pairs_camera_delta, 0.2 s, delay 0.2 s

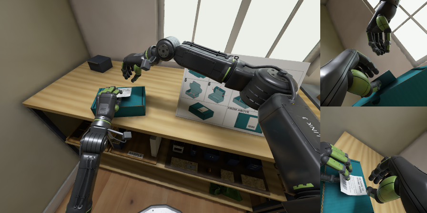R -131 -124 550, -32 56 76, -84 -54 4, 14, tips 15 33 124, 21 61 125, 4 61 125, -13 62 122, -27 64 109. L -181 -47 560, 8 -38 92, -4 92 38, 14, tips 15 -32 124, 21 -61 125, 4 -61 125, -12 -61 121, -27 -63 109. Base. Camera 1320, 0 -72 -70

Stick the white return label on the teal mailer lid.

R: position x=+1 y=-1 z=+0 thumb thumb_x=+0 thumb_y=+0 thumb_z=+0 index index_x=+0 index_y=+0 index_z=+0 ring ring_x=+0 ring_y=-1 ring_z=+0 little little_x=+0 little_y=+0 little_z=+0 | L: position x=+0 y=-1 z=+1 rotation rx=+0.0 ry=-0.1 rz=+0.1 thumb thumb_x=+0 thumb_y=+0 thumb_z=+0 index index_x=+0 index_y=+0 index_z=+0 middle middle_x=-1 middle_y=-1 middle_z=+0 ring ring_x=+0 ring_y=+0 ring_z=+0 little little_x=+0 little_y=+0 little_z=+0
